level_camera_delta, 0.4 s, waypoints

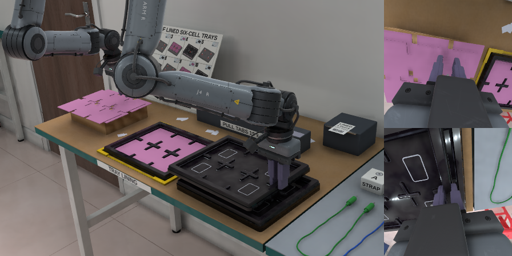R 175 666 1073, 1 100 0, 69 -1 -72, 15. L -284 630 1682, 15 98 14, 71 0 -70, 24. Base. Camera 732, -3 42 90, 100 7 0

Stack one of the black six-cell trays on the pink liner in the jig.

R395498612501499500485 L500500500
